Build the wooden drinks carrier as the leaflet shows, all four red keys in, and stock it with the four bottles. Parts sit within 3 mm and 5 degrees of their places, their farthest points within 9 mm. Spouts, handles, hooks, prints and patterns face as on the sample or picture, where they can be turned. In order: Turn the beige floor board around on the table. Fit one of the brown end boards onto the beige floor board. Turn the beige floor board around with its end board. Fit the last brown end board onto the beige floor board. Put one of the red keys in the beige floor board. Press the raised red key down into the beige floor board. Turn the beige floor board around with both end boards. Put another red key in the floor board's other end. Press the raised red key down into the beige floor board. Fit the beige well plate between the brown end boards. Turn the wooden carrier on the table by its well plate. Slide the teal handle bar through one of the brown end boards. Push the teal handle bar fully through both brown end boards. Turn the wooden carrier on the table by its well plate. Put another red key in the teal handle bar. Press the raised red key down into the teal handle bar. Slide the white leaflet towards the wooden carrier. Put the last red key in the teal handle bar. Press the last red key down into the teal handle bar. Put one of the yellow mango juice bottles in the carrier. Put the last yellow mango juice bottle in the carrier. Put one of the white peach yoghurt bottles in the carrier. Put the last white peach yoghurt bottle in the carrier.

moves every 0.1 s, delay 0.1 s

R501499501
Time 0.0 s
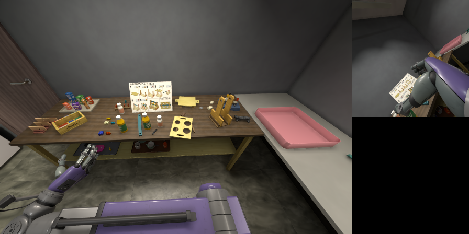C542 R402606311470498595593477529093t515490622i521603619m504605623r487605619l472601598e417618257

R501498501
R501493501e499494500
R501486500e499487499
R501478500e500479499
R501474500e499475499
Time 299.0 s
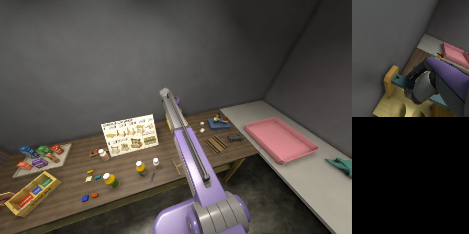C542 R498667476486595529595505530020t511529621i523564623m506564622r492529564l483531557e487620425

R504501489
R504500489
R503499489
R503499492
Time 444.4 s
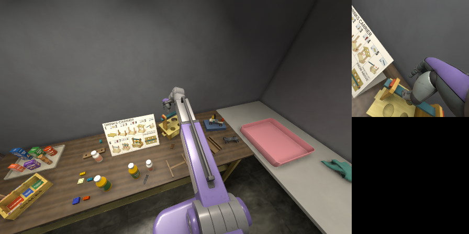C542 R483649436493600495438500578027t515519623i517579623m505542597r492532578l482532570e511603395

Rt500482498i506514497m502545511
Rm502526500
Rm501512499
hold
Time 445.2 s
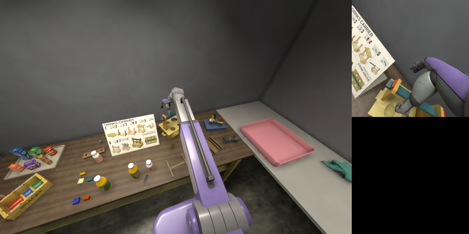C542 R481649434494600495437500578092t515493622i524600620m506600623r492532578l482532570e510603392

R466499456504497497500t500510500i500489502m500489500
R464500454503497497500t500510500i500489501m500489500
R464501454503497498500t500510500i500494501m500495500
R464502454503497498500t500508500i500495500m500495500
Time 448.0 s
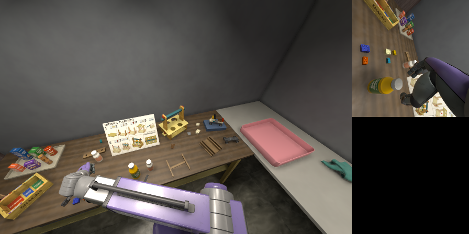C542 R385674318519594529417499556052t515514622i524581622m506581623r491531578l482532570e426625287

hold
R501499500
hold
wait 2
R501499501
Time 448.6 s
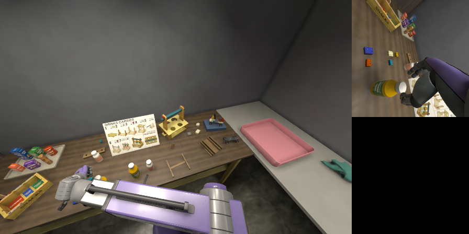C542 R383675316519594529417499556052t515514622i524581622m506581623r491531578l482532570e424625285

R501499502
hold
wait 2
R502506503
R504513505
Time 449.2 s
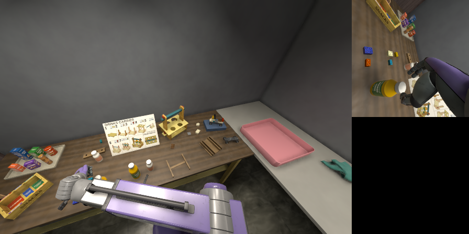C542 R383675317519594529417499556052t515514622i524581622m506581623r491531578l482532570e424625285

R505517506
R505516506t500501500i500496500m500498500
R504514505t500505500i500493500m500495500
R503511504
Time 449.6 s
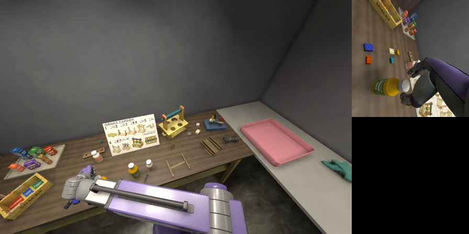C542 R385681319519594529417499556052t515514622i524581622m506581623r491531578l482532570e425630287

R503506502t500503500m500495500
R502502501t500501500
hold
Rt500502500i500497500m500496500
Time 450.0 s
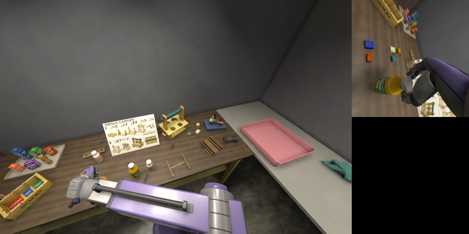C542 R386684320519594529417499556041t515518622i524575622m506575623r491531578l482532570e426633288

Rt500504500m500495500
Rt500505500
Rt500505500i500497500m500495500
Rt500505500m500495500
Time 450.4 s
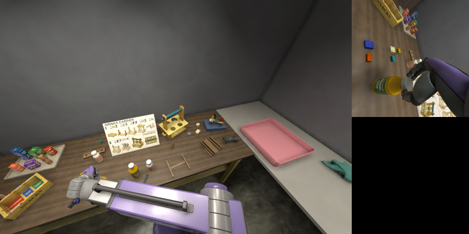C542 R386684320519594529417499556034t515522622i524572622m506570623r491531578l482532570e426633288

Rt500499500m500495500
Rt500499500i500498501m500495500
Rm500501500
Ri500497500m500502500
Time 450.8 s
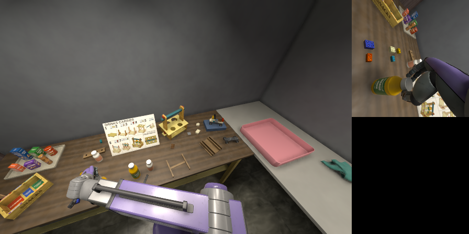C542 R385684320519594529417499556031t515521622i524569623m506565623r491531578l482532570e426633288

Ri500494500
Ri500492499
hold
Rt500509498i499497499m500497499
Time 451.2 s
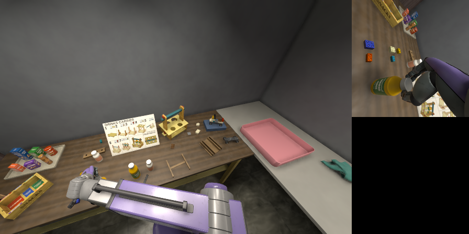C542 R385684320519594529417499556031t515520622i525564623m506567623r491531578l482532570e426633288

Rt501519495i498493498m500492497r500499496l501500497
Rt502528491i497488497m499488495l502499496
Rt503527491i497485496m499489496r500499496
Ri498484496r500499496l502499496
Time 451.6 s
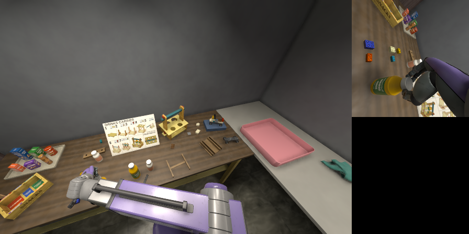C542 R386684320519594529417499556026t515524622i524566623m506564622r491530576l483531567e426633288

Rt503518495i499487497m500493498r500499496l501499496
Rr500499496l501499496
Rr500499496l501499496
Ri497488497r500499496l501500497
Rr500499496l501500497
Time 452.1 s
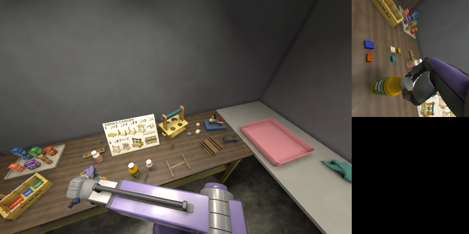C542 R385684320519594529417499556026t515523622i525565623m506563622r491529571l483530562e426633288

R500494501r500499496
R500484501r500500496l500501498
R501472501500500500500t502520494r500500496
R502463500t501523493i498486497m500492497
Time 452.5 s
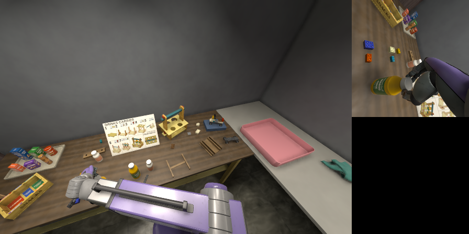C542 R385682320519594529417499556026t516523622i524565623m506563622r492528567l484530558e426631288

R501460499t501525492i498484496m500491496r500500497
R500465499t502526491m500490495
R500476499
R501488500r500501498
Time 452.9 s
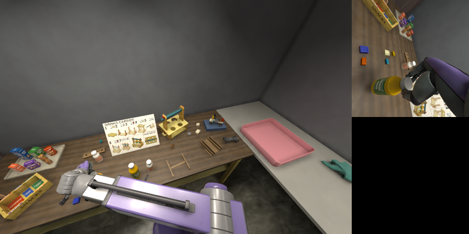C542 R385669320519594529417500556026t516524622i524565623m506563622r492528565l483531557e426620288

hold
hold
hold
R499491510500502502500
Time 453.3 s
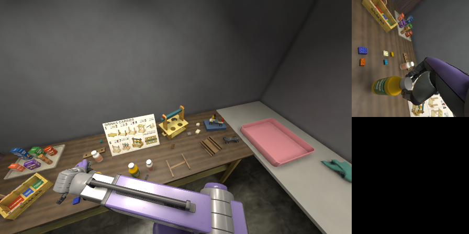C542 R385666320519594529417500556026t516524622i524565623m506563622r492529565l483531557e426618288

R496483521500504504500
R493474535500506506500
R493469543501507506500
R494465547502508507500
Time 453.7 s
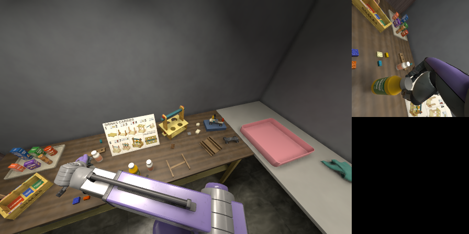C542 R384662327516595528420496559026t516524622i524565623m506563622r492529565l483531557e425615293

R496464548502508507500
R499464548501509506500
R502465549501509505500
R504465549501509505500
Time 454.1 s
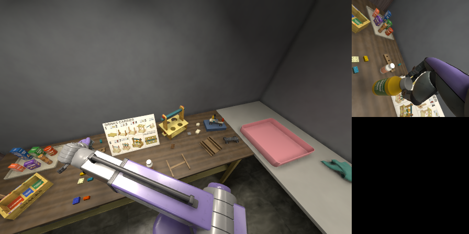C542 R382649346511596527427489568026t515524622i524565623m506563622r492529565l483531557e423606307

R506465549502509505500
R509466548502510504500
R511466549501510504500
R513467549501510504500
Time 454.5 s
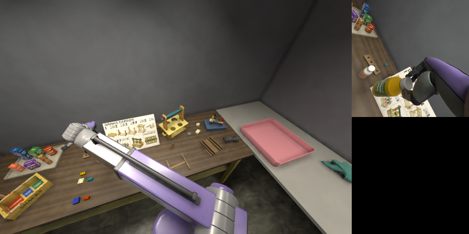C542 R383636365509596527437484576026t515524622i524565623m506563622r492529565l483531557e422596322

R515468548501510503500
R518468548501511502500
R521469548500512502500
R523470547500512502500
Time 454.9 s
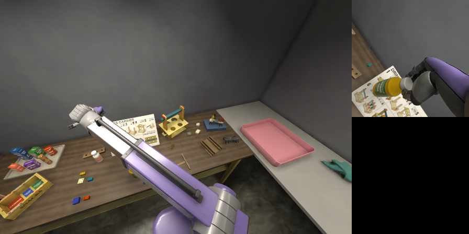C542 R389625384509596526449482584026t515524622i524565623m506563622r492529565l483531557e423587337

R525471546500512502500
R528472546500512501500
R530474545500513501500
R533476544500513501500
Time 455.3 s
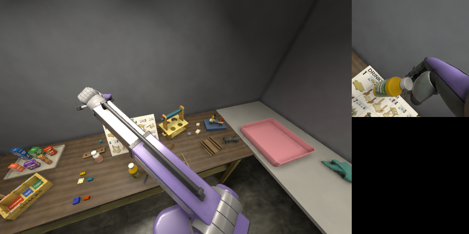C542 R398615403511597523464482592026t515524622i524565623m506563622r492529565l483531557e426577352

R536477543499514500500
R538479542499514500500
R539480540499514499500
R542483539498515499500
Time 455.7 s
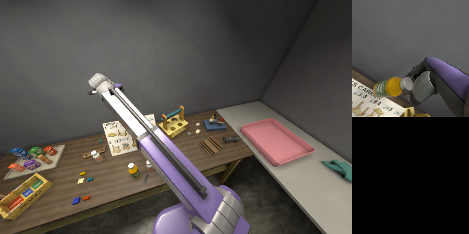C542 R411607420514597519482484597026t515524622i524565623m506563622r492529565l483531557e431570368

R545485538498516499500
R547489536497516499500
R549491533497516498500
R552495530497517498500
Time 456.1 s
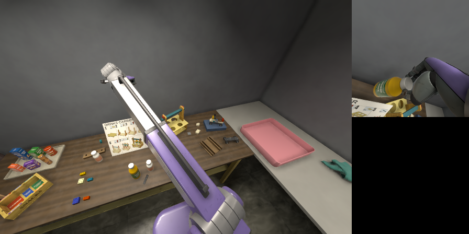C542 R428602435519597512502487599026t515524622i524565623m506563622r492529565l483531557e438564383

R553500527497517497500
R553506524496517497500
R553512522496517497500
R551520517496517498500
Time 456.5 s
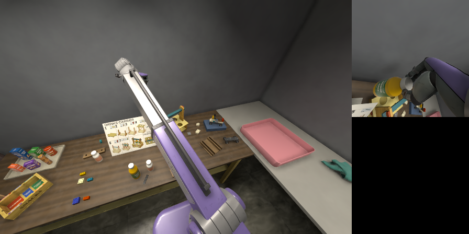C542 R449603446524597502524492597026t515524622i524565623m506563622r492529565l483531557e447564397

R549527513496516498500
R544534509496514497500
R539540506497512497500
R533545503497510498500
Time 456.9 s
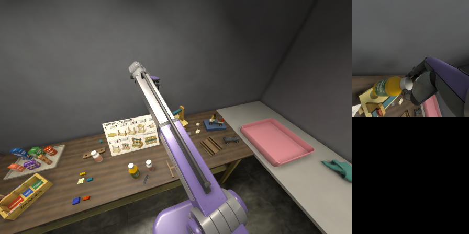C542 R468614451526596491544497590026t515524622i524565623m506563622r492529565l483531557e458573408

R528548501498508499500
R522551500498506499500
R517553498499505499500
R512553497499504499500
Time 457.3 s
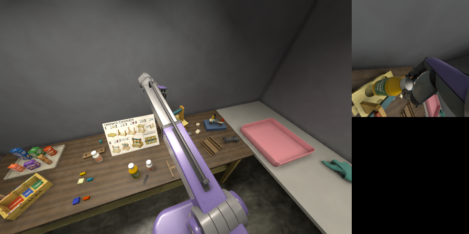C542 R479634452526595485554499584026t515524622i524565623m506563622r492529565l483531557e464590412

R509550497
R506540497
R504527498
R502513498i497483496m499491497
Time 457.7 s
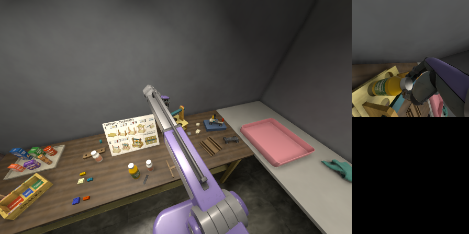C542 R482655451527595483557499582026t515524622i524565623m506563622r492529565l483531557e467608412

R501503499
hold
hold
R501497499500501500500
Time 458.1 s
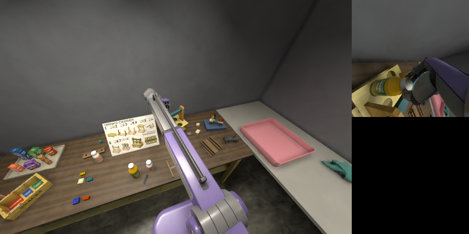C542 R483659451527595483557499582025t515523622i524565623m506563622r492529565l483531557e467612411

hold
hold
hold
hold
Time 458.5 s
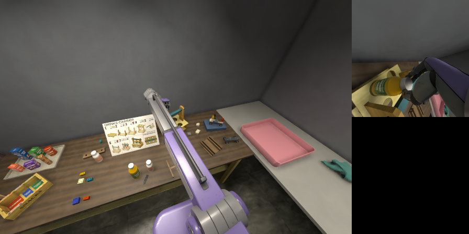C542 R483659451527595483558499581025t515523622i524565623m506563622r492529565l483531557e467612412

hold
R501496499
hold
hold
hold
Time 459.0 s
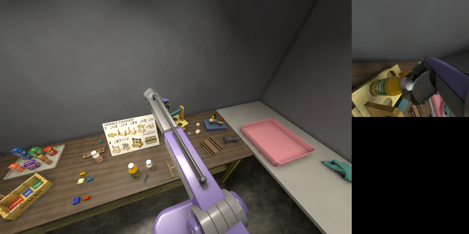C542 R483659451527595483558499581025t515523622i524565623m506563622r492529565l483531557e467612412

R501498499
R501500499
R501502499
R501503499
R501504499
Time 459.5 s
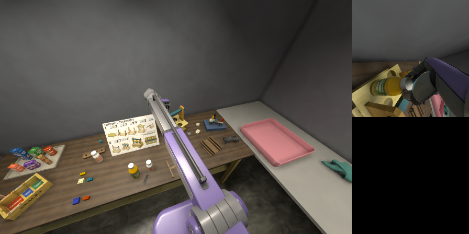C542 R483660451527595483558499581025t515523622i524565623m506563622r492529565l483531557e467612412

R501504499
R501502500
R501501500
hold
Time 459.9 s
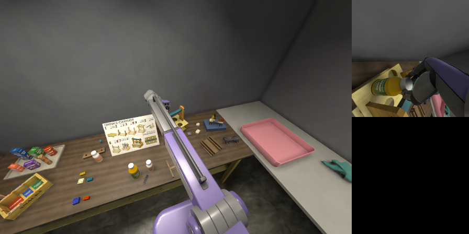C542 R483662450527595483558499581025t515523622i524565623m506563622r492529565l483531557e467615411

hold
hold
hold
hold
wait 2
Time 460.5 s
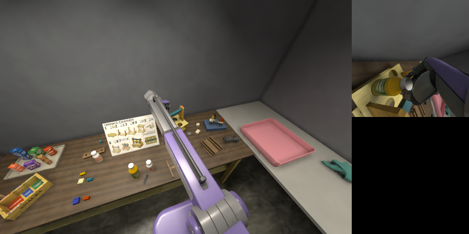C542 R483663451527595483558499581025t515523622i524565623m506563622r492529565l483531557e467615412

R501507499500500501500
R501517499
R501524499
R501523499
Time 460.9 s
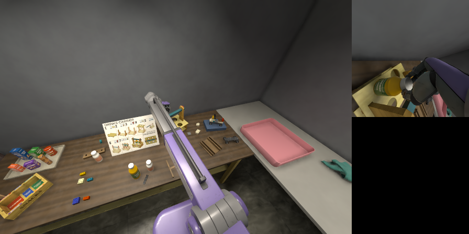C542 R483668451526595482558499582025t515523622i524564623m506563622r492529565l483531557e467618412

R502518499
R502512499501499501500
R501507500
R501505499
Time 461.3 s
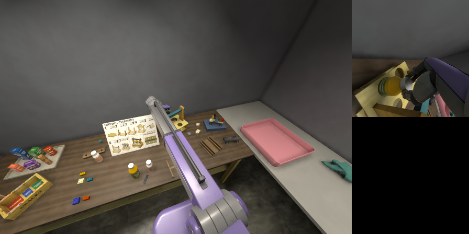C542 R483676450526595483557499582025t515523622i524564623m506563622r492529565l483531557e468625411

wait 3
R501500500t502520494i498488497m500494497
Rt500507498i499496499m500498499r500500499l501500500
R501499499t500499500i500501500m500501500r500500499l500500499
R501499499r499500500l500500501
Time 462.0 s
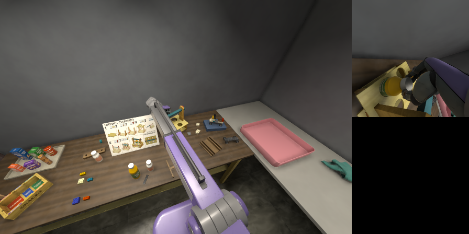C542 R483677451526595484557499582027t515522622i524565623m505563622r492529565l483531556e468627411

Ri500501500m500501500r499500500l500500501
Rt500500499i500501500m500501500r500500501
Rt500498500i500503500m500503500r501500500
Rt500495499i500508499m500508500r500500503l500500502
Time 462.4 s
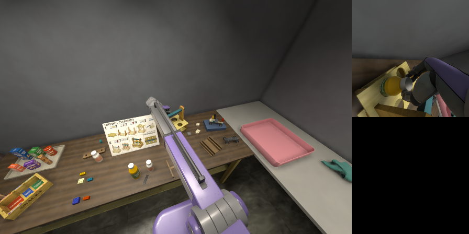C542 R483677451526595483557499582030t515521622i524567623m506565622r492529565l483531557e468627411

Rt500493500i499512499m500511500l500500508
Rm501511500r499502509l500500506
Rt500498500i500506500l500501509
Rt500501500i500502500r500502506l500501505
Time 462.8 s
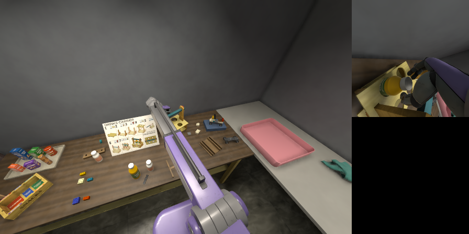C542 R483677451526595483557499582048t515514622i523579623m506577622r492530572l483531563e468627411

Rr500501503l500501504
Rr500501502l500501502
R501497499r500500502l500501502
R501488499l500501502
R501476499l500500503
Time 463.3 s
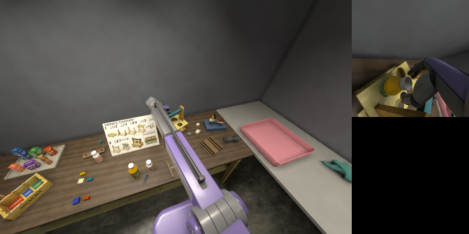C542 R483677451526595483557499582049t515516622i523580623m506579622r492531577l482532568e468627411

R501462499
R501454499
R501458499
R501467500i500499500
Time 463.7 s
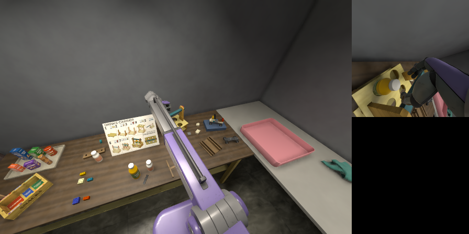C542 R483662451525595484557499582049t515516622i523580623m506579622r492531578l482532570e468616411

R501481500
hold
hold
R502499499
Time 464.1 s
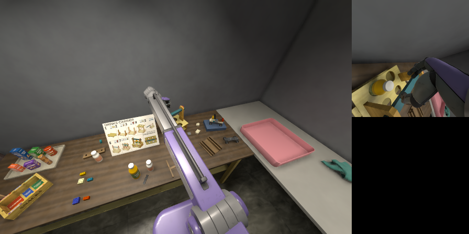C542 R483656451526595483557499582048t515516622i523579623m506579622r492531578l482532570e468609411

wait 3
R495492489500499500500t500498500i500502500m500503500
R488485477500498500500
R480478463500496500500
R477477456499494500500
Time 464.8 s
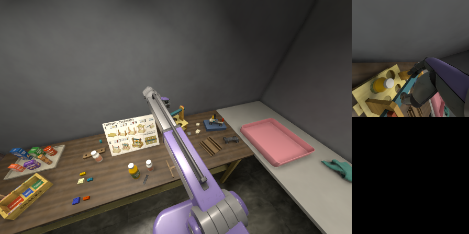C542 R481653447526595484556499583051t515514622i523580623m507581622r492531578l482532570e466607407

R473480450499493499500
R472483447499493499500
R472490446499494500500
R472495445499493500500
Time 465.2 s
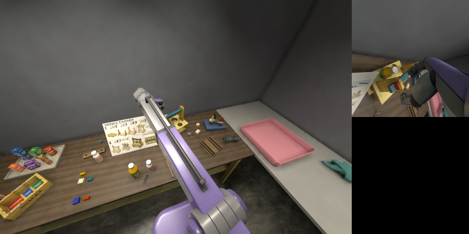C542 R470646429528595486549498587052t515514622i523581623m507581622r492531578l482532570e459601389

R472501445499493500500
R473506445499493500500
R473510445499494500500
R474513446499494500500
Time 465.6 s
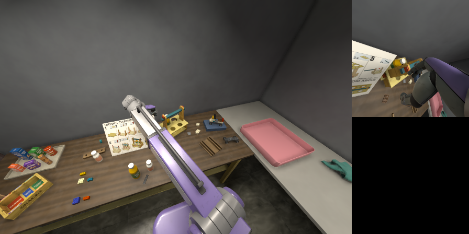C542 R459646408530595488540499592052t515514622i523581623m507581622r492531578l482532570e452601367

R475516446499494500500
R476519446499493500500
R476522447499493500500
R476523447499494500500
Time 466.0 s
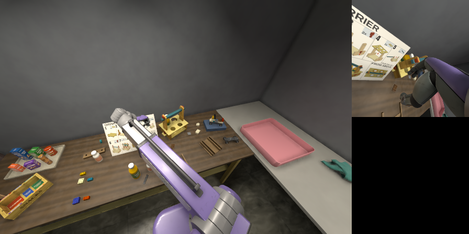C542 R448652387531594491532499595052t515514622i523581623m507581622r492531578l482532570e446606347

R477523448499494500500
R478524449499494500500
R478524449499494500500
R478525448499494500500
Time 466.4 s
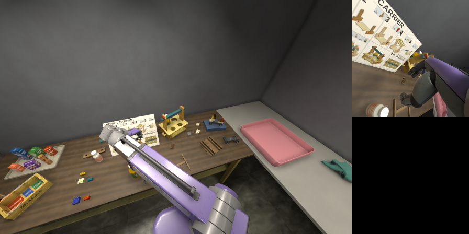C542 R439661367533594493524499597052t515514622i523581623m507581622r492531578l482532570e441614328

R479524449499494500500
R481522451499494500500
R484518459499495500500
R489512471499496500500
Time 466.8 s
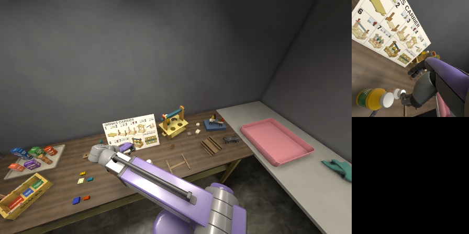C542 R430671347534594496515499599052t515514622i523581623m507581622r492531578l482532570e436622311

R494506485
hold
hold
hold
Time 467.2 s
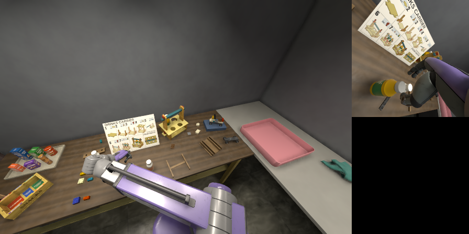C542 R427674339534594497512499599052t515514622i523581623m507581622r492531578l482532570e434625304

hold
R501500500
R501500501
R501500501
hold
